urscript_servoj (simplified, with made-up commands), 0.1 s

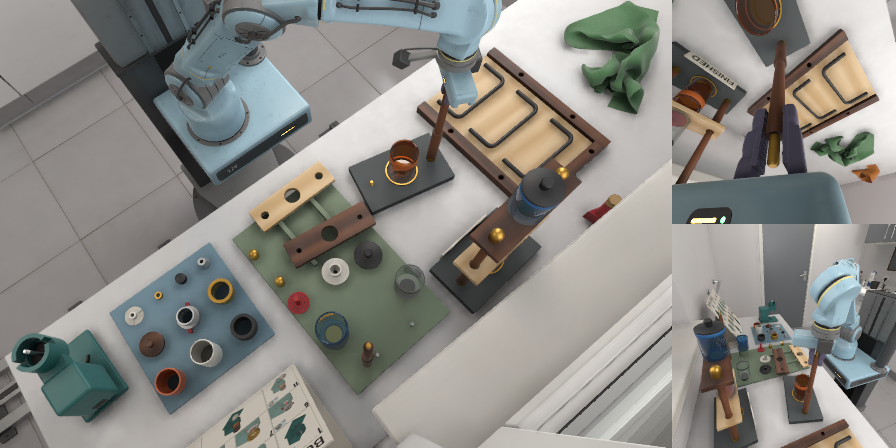R joints -19 32 30 67 -47 102 -47, 512 328 275, 0 0 -100, -88 47 0, 15. Torso joints 459. Base. Camera 852 -145 1055, -31 18 -93, 61 79 -5
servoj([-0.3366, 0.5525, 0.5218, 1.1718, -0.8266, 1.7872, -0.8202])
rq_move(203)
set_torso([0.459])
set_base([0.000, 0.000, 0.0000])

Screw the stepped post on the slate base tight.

servoj([-0.3885, 0.5537, 0.4306, 1.1651, -0.7750, 1.7697, -0.3945])
rq_move(255)
